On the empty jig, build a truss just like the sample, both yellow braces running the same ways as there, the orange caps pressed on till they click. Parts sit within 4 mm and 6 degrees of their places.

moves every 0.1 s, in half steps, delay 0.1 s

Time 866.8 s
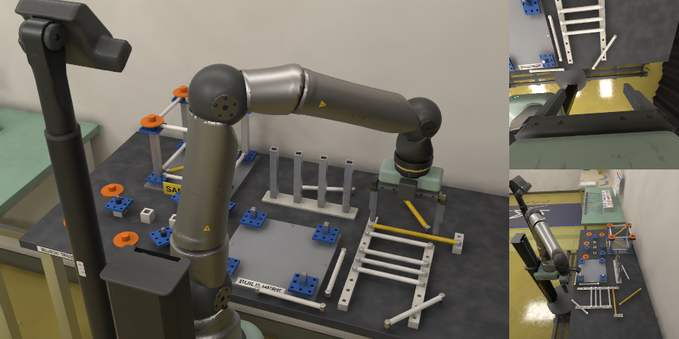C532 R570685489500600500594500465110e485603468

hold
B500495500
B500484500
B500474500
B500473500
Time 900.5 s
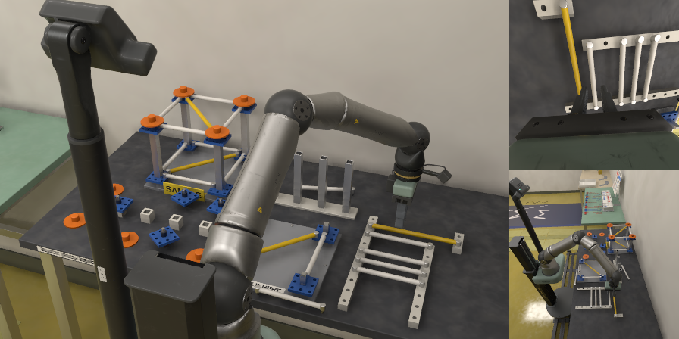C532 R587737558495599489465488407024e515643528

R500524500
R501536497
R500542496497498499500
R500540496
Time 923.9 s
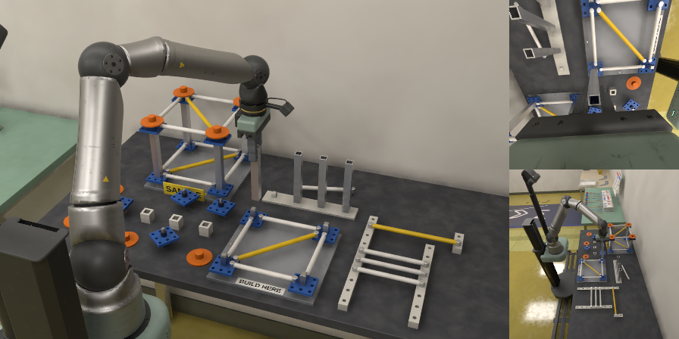C532 R496701578500600501466501406020e423616530

R463492405
R463492405
R462494408
R466500419
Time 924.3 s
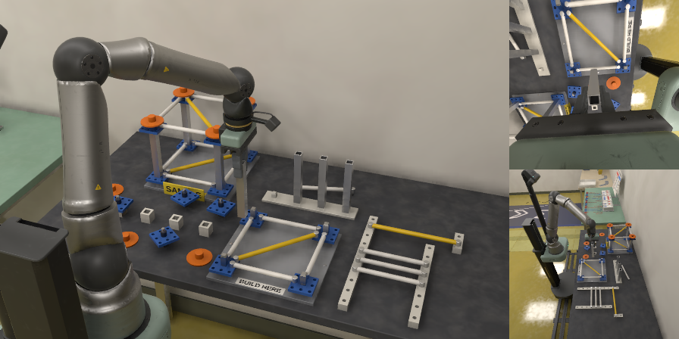C532 R487699557500600501465501406020e420606506

R473504429499500503500e579494341
R476504436e567510364
R476508441500500500500e539514391
R477516449e521512423
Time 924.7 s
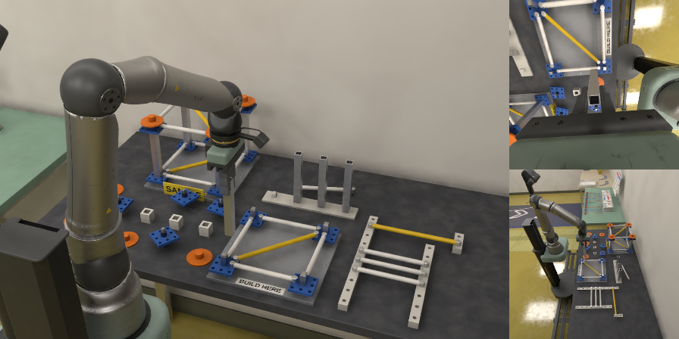C532 R481700541499600500465500406020e434604472

R487522471
R496520491
R499512498
hold
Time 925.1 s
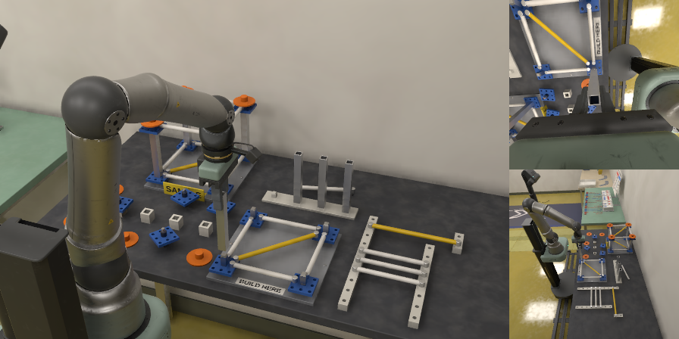C532 R477704533499600500466500406020e437605463

R500500500
hold
hold
R500500500
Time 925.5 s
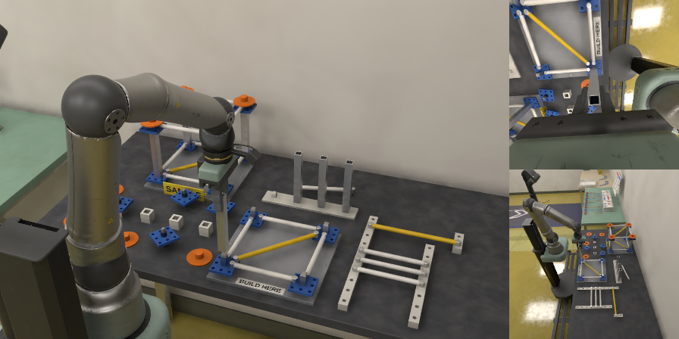C532 R477704533499600500466500406020e437605463

R500510500
R502520499499502498500
R502522499
R500520500
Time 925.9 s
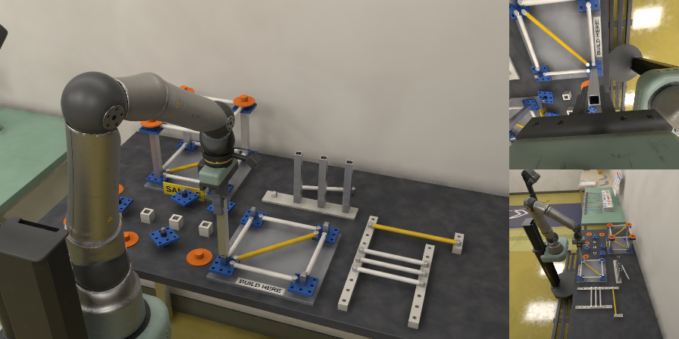C532 R478707533500600500465500406020e436605466

R500522500
R500526500
R500528500
R500524500e494498527
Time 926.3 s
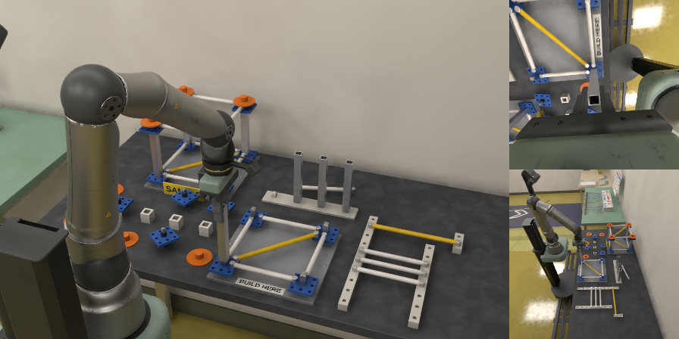C532 R477713533500600500465500406020e435604471

R501518502e495498519
R502512499
hold
hold
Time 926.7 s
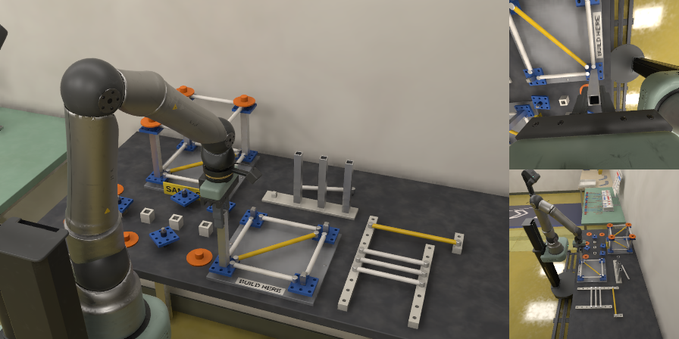C532 R478716533500600500465500406020e433603476

R500502500500500500518
hold
hold
hold
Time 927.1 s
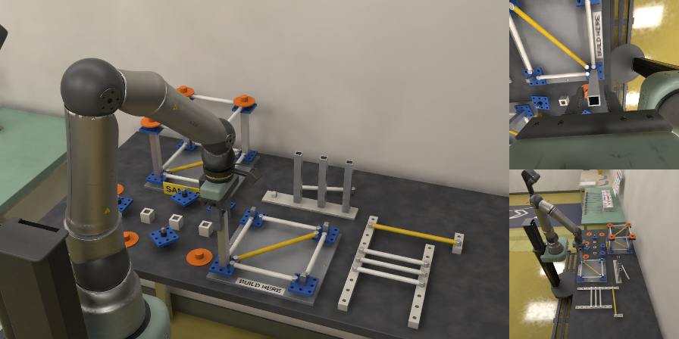C532 R478717533500600500465500406038e433603476

hold
hold
hold
R500488500
R500474500
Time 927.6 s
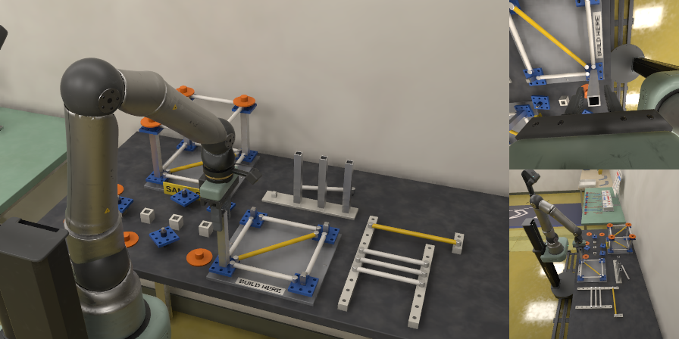C532 R478717533500600500465500406038e433603476

R502458499
R503446503
R516452517
R529468531e495494537
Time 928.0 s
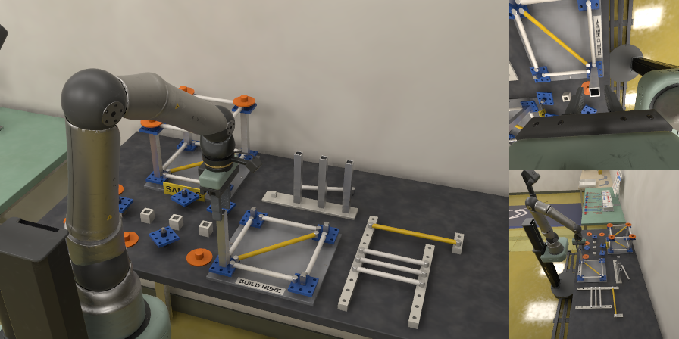C532 R478708533500600500465500406038e436605467

R534482537
R532490532
R531492530
R532492534e425508638
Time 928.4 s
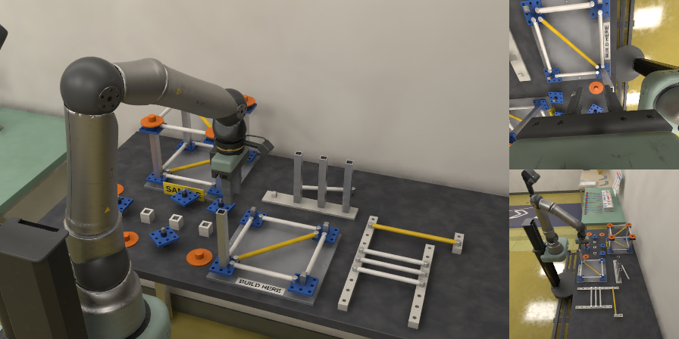C532 R485703540499600500465500406038e432603480

R541492543e451520633
R556494554e488532626
R566494565e516536611
R569496572499498498500
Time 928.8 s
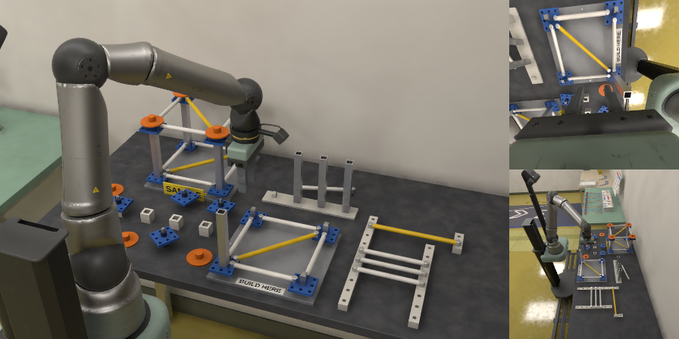C532 R494701550500600500465500406038e421607510

R572498573
R572498573
R573496573
R572496573
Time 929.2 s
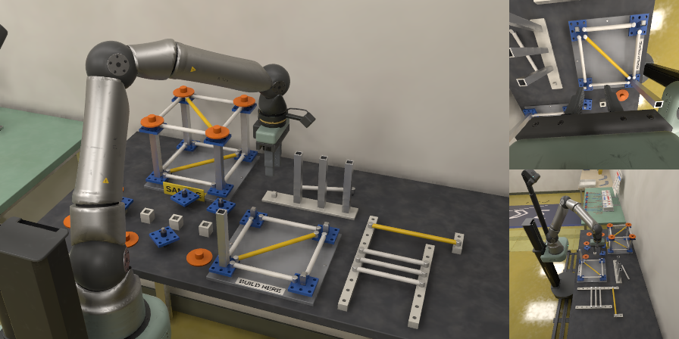C532 R510700566500600499466499406038e430618531

R572500575502500499500
R572500575
R572500575
R572504573
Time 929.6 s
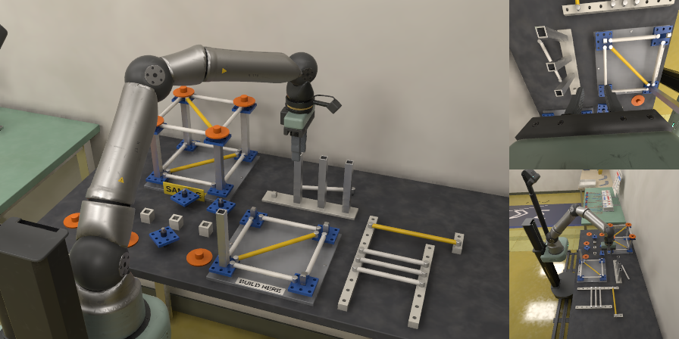C532 R526700583500600500466499406038e446631544

R567510567
R552518554
R534522537
R517524519
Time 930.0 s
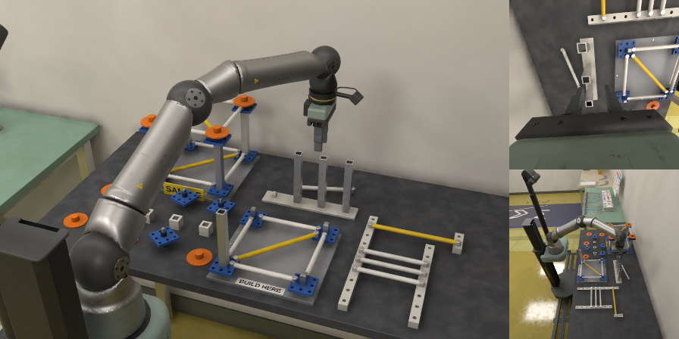C532 R540703597499600499466499406038e464648549

R505520507
R498508501
hold
R500498500
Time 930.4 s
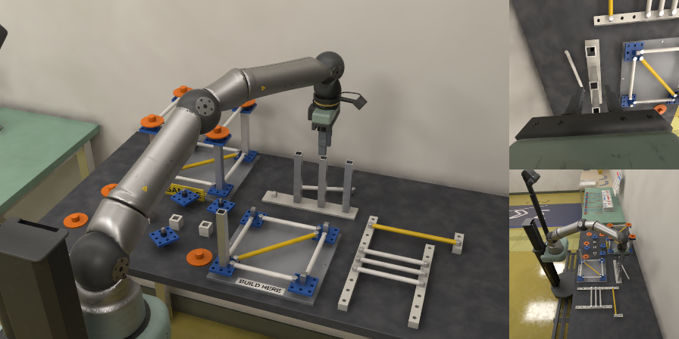C532 R542707600500600500466500406038e467652550

hold
R500504500
R500514500
R498526501500502500500e491508510
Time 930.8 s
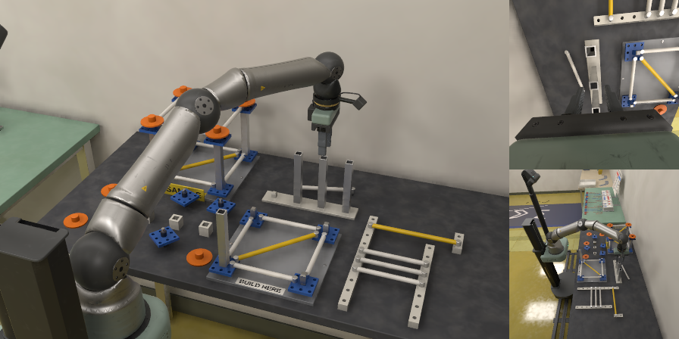C532 R542708599500600500466500406038e466652550

R498538501
R499542503
R502542499
R500536500
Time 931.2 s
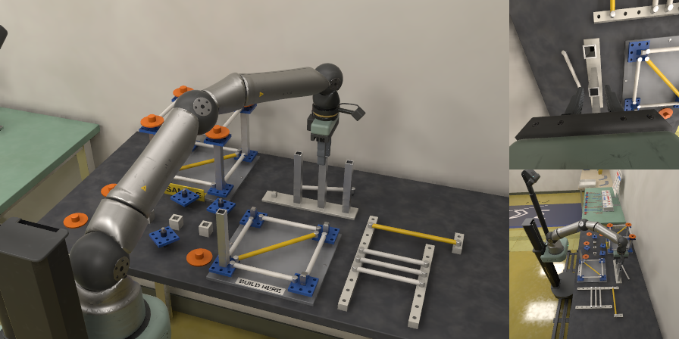C532 R542716600500600500465500406038e465654552

R498526501
R500518500
R500510500
R500504500
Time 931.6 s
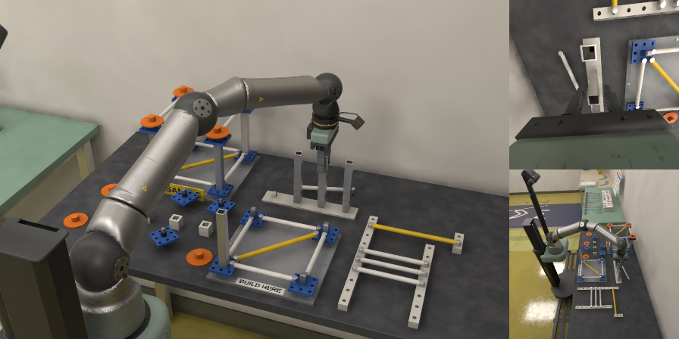C532 R542722600500600500465500406038e465655553

R500502500500500500462
hold
R500500500
hold
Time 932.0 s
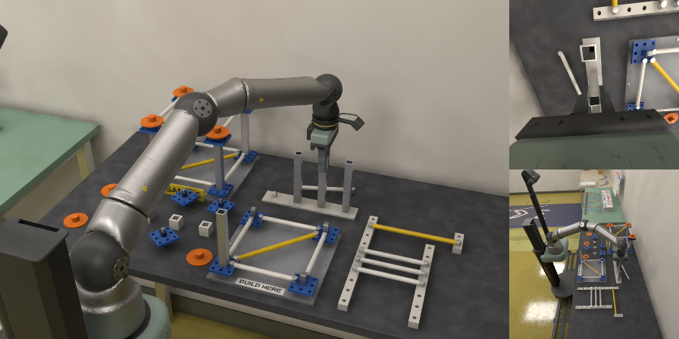C532 R542722600500600500465500406020e465656554

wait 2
R500488500
R499474498
R499462492
R496456482
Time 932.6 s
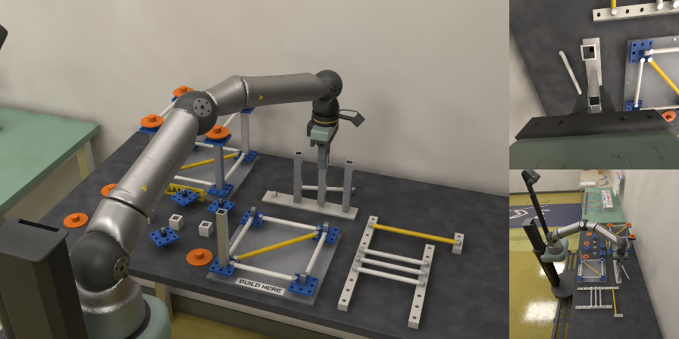C532 R542718599500600500465500406020e465655553

R491458454
R484464428
R480470410e454434474
R480474404e455438472
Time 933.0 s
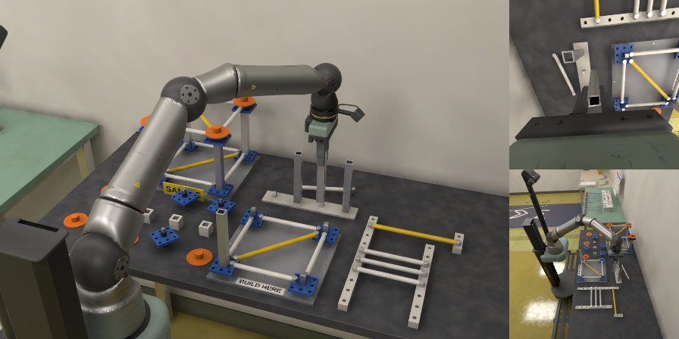C532 R540710587500600501465501406020e460644549

R481478401
R481480401
R479482402
R481482401
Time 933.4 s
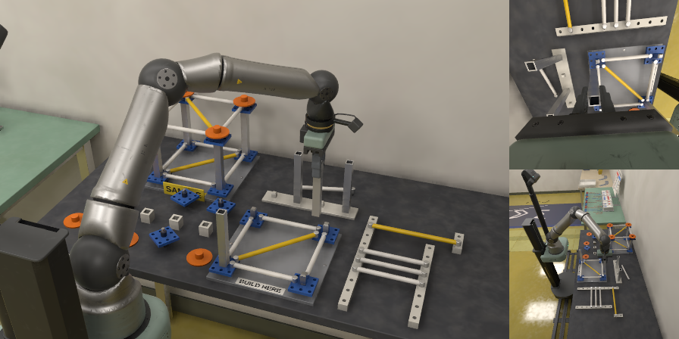C532 R535705566500600501465501406020e451631541

R481484401
R481484401e476462456
R479486402
R479488402
